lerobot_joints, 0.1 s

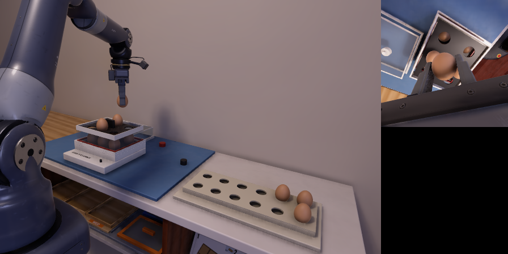R joints -20 36 65 0 79 64, 547 173 233, 0 -1 -100, -70 -72 0, 40. Torso joints 547. Base. Camera -139 -481 426, 85 44 -29, 48 -88 6
{"j1.pos": -19.7, "j2.pos": 36.5, "j3.pos": 64.8, "j4.pos": -0.3, "j5.pos": 78.8, "j6.pos": 63.9, "grip.pos": 36, "t1.pos": 546.6, "forward.pos": 0.0, "left.pos": 0.0, "turn_left.pos": 0.0}

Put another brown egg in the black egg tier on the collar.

{"j1.pos": -25.5, "j2.pos": 41.4, "j3.pos": 57.1, "j4.pos": -0.3, "j5.pos": 81.7, "j6.pos": 70.2, "grip.pos": 31, "t1.pos": 546.6, "forward.pos": 0.0, "left.pos": 0.1, "turn_left.pos": 0.0}
